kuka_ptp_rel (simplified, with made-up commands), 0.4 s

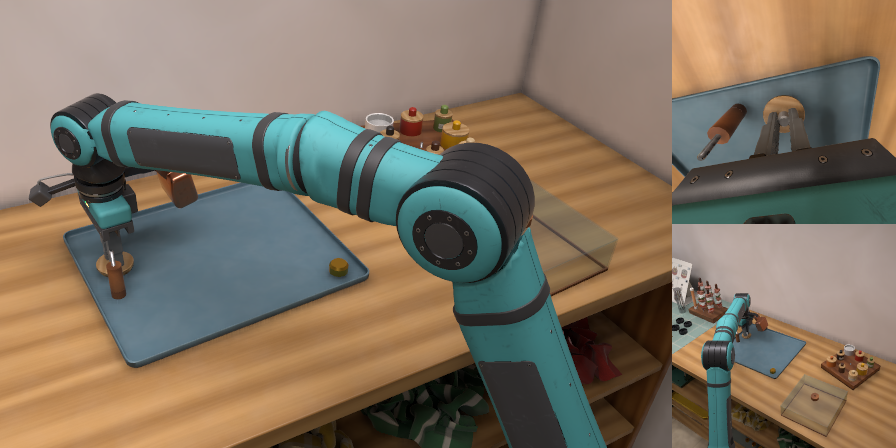R joints -53 23 79 0 78 117, 561 658 30, 0 0 -100, 90 43 0, 15. Base. Camera -353 460 748, 80 -13 -59, -13 -99 4

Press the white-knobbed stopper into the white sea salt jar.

PTP_REL {A1 0.16, A2 -0.38, A3 -2.23, A4 0.00, A5 2.60, A6 -0.16}
GRIP(0.0)
